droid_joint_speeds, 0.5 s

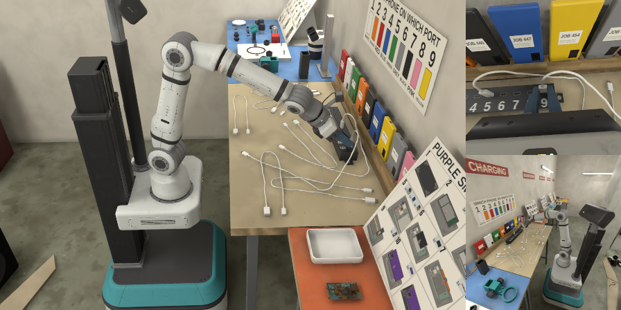R joints 17 8 106 32 23 -42, 652 -133 59, 75 -1 -67, 0 -100 2, 15. Torso joints 208. Base. Camera 280 -1175 772, 1 81 -59, 100 -2 -1

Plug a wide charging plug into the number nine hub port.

[0.00, 0.02, 0.05, 0.09, -0.05, -0.09, 1.00, -0.001, 0.000, 0.000, 0.000]
